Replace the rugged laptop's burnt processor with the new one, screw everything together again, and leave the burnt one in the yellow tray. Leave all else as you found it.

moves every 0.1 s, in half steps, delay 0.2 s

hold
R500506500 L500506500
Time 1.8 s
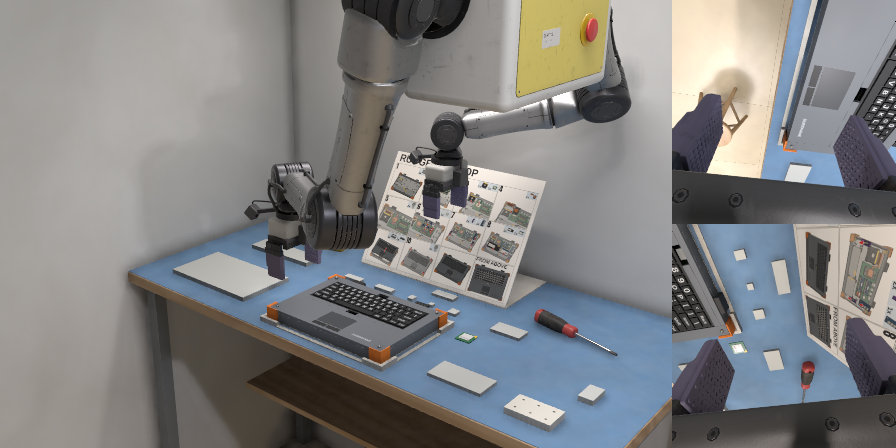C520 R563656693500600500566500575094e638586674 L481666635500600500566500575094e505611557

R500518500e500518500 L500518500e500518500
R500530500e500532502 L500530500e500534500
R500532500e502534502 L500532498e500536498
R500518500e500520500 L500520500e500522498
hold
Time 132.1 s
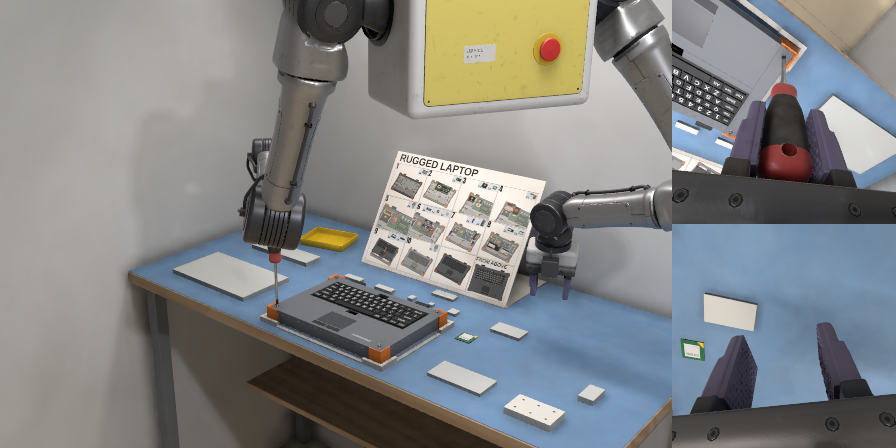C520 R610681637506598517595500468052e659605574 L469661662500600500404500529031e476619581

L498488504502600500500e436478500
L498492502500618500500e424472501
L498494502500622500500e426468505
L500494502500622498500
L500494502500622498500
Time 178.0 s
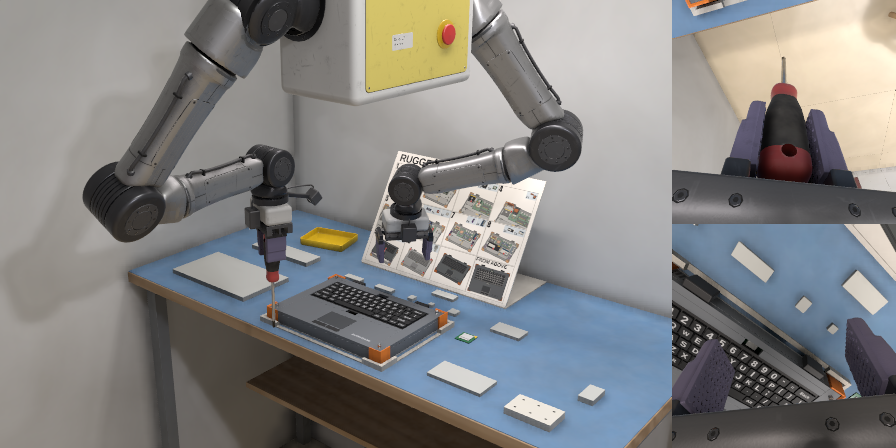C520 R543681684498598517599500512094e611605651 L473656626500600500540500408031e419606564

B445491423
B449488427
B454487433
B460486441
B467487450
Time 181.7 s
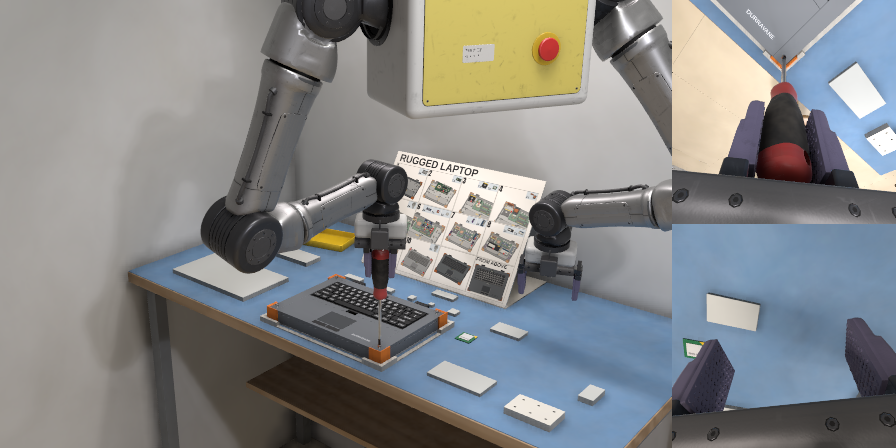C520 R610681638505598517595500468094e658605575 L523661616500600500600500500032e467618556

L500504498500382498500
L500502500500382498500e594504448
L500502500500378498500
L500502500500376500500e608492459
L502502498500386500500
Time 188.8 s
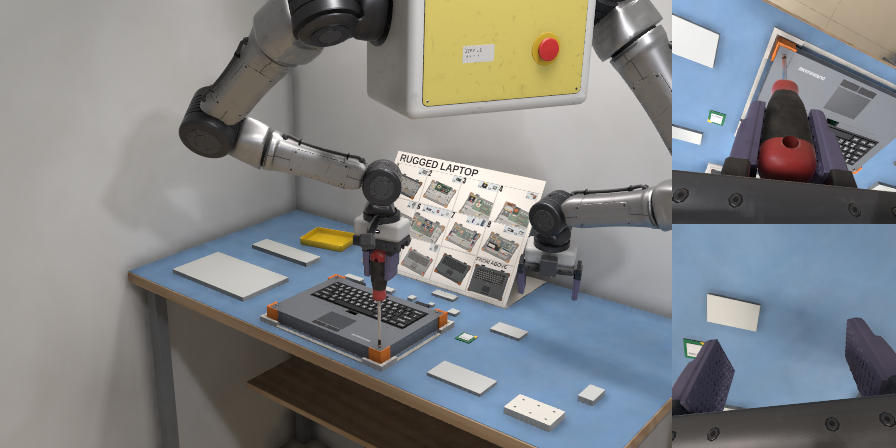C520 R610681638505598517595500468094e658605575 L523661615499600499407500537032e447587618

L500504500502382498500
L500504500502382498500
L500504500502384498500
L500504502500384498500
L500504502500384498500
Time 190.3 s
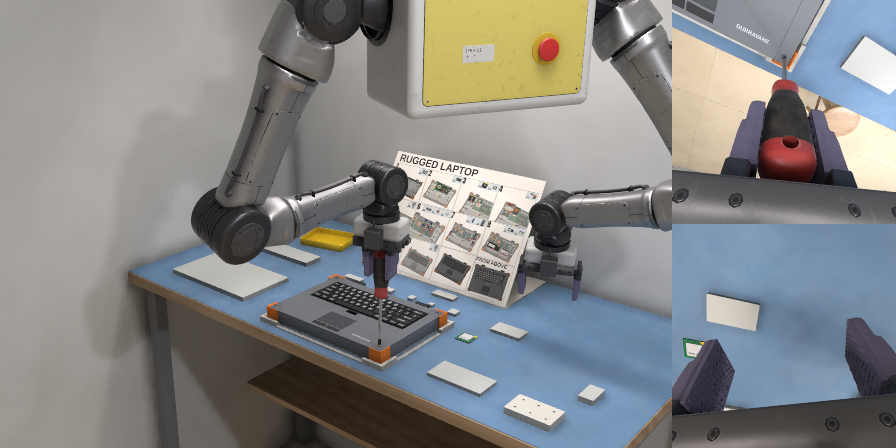C520 R610681638505598517595500468094e658605575 L523661615499600499595500468032e461616563

L500504500502392498500
L500504500500432500500
L500504500500474500500
hold
hold
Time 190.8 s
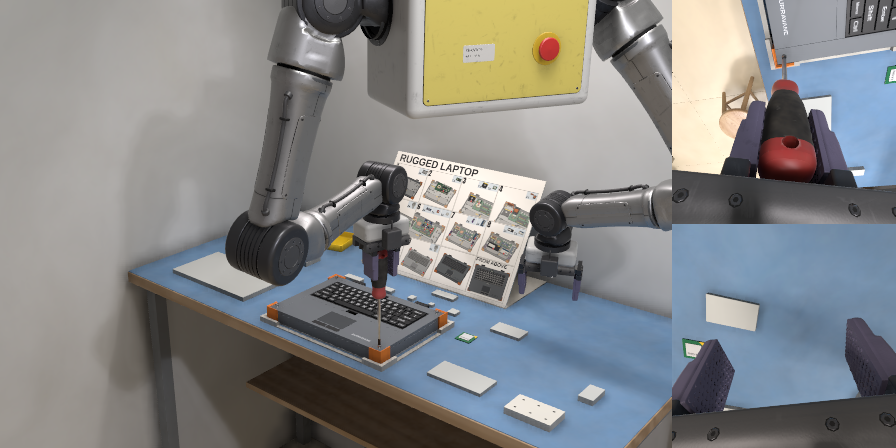C520 R610681638505598517595500468094e658605575 L523661615499600500587501550032e476620549

L500494498502510500500
L500486500502522500500
L500484502500556500500
L500490502498588500500
L500494500498604500500
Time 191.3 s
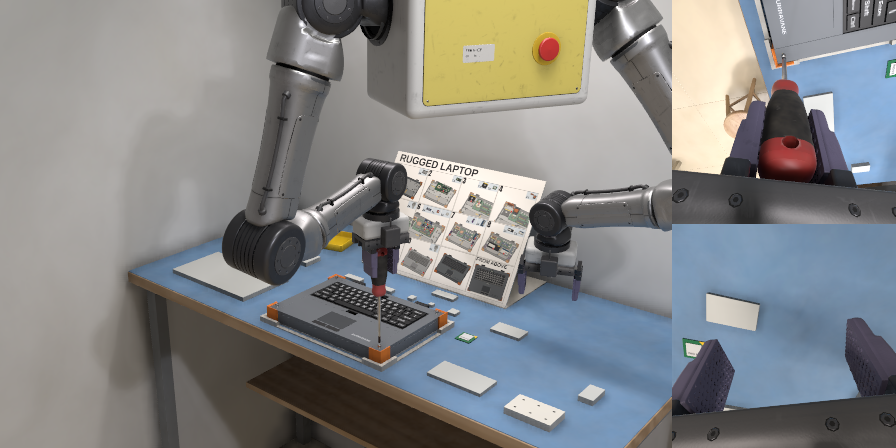C520 R610681638505598517595500468094e658605575 L523659615500600501592500540032e475620549

L500496500500608500500e435478564
L500498500500608498500
L498500500498606498500
L500504500498606500500
L500506500500600500500
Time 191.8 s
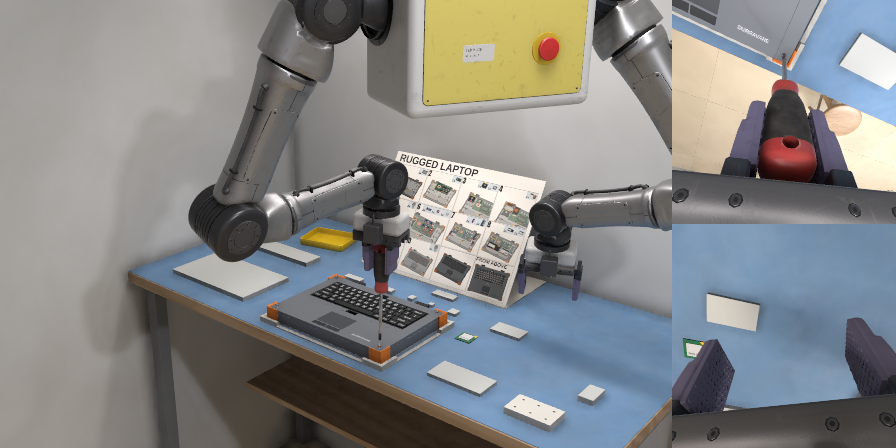C520 R610681638505598517595500468094e658605575 L523658615500600500585500447032e459615564

L500504500500562500500
L500500500500524500500
hold
hold
hold
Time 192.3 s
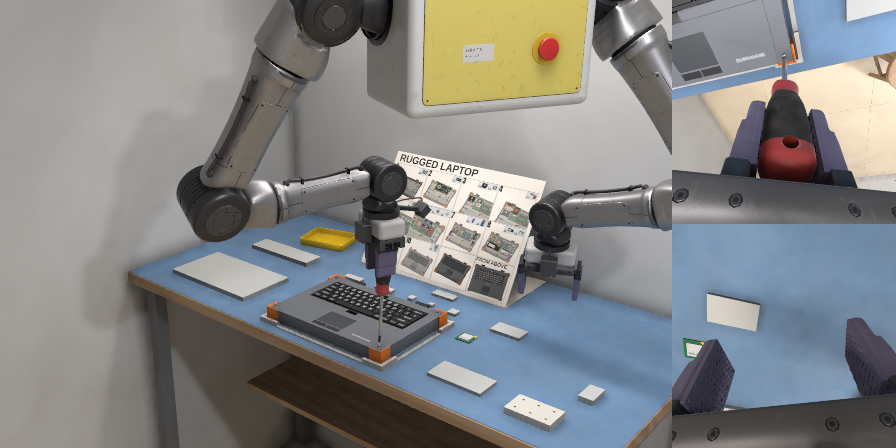C520 R610681638505598517595500468094e658605575 L523659615500600500542500409032e452610575

hold
L500508500
L500516500500498500500
L500514500500490500500
L500506500500474500500
L500504500500438500500
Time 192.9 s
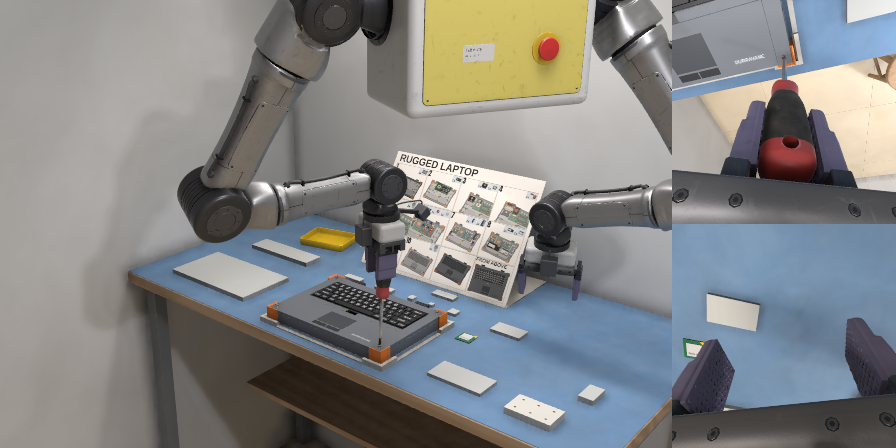C520 R610681638505598517595500468094e658605575 L523661615500600500543500410032e452611575

L500504500502404500500
L500504500502386500500
L500504500502384498500e549524436
L500504500502382498500
L500504500502382498500
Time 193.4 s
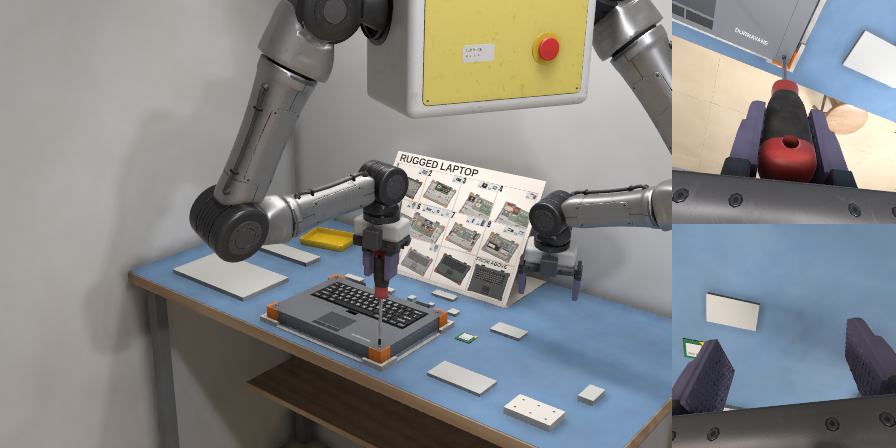C520 R610681638505598517595500468094e658605575 L523661615499600500592500462032e460615564

L500504500500382500500
L500504500500390498500
L500504498502430498500e544504464
L500504498502474500500
hold
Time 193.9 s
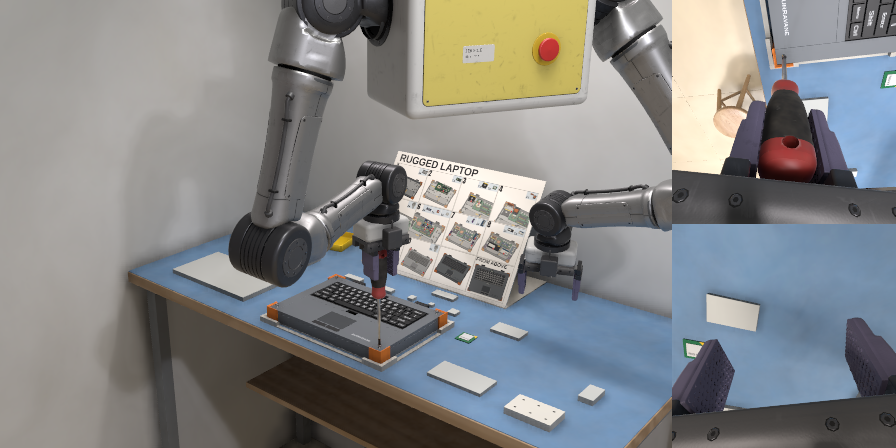C520 R610681638505598517595500468094e658605575 L523661615500600500581500558032e478620548

hold
L500492500500506500500
L504482503500514500500
L517480520500522500500
L535488540500526500500
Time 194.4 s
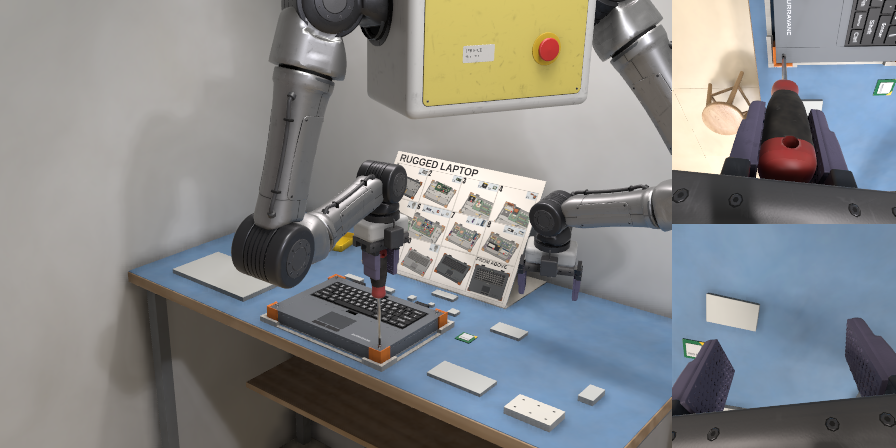C520 R610681638505598517595500468094e658605575 L523660615500600500580500559032e479620547

L554494562500526498500
L565498575500526498500
L573498586500526500500
L579498589500526500500
L577498587500526500500
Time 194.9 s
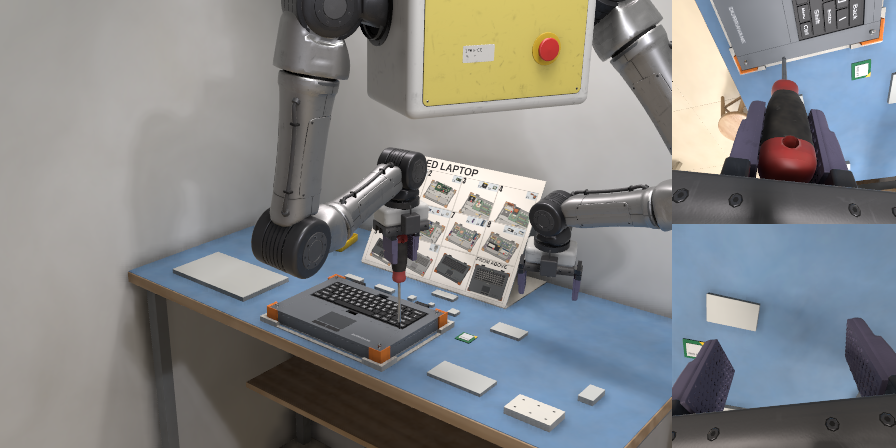C520 R610681638505598517595500468094e658605575 L535658629500600500592500539032e485623562

L570498580500528500500e548486595
L558502565502528500500e536482580
L544504551502524498500
L523506525500514498500
L507504507
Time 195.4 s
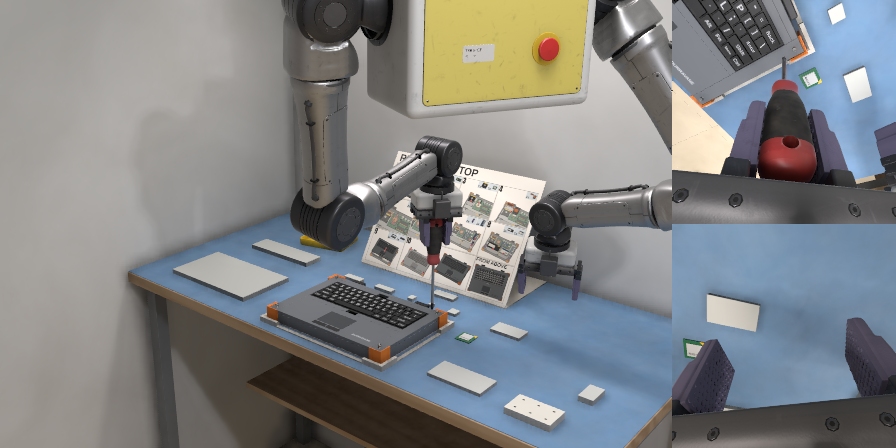C520 R610681638505598517595500468094e658605574 L554658650500600500599500515032e499621588

hold
hold
hold
L498510500
L498518500500502500500
L498514500500512500500
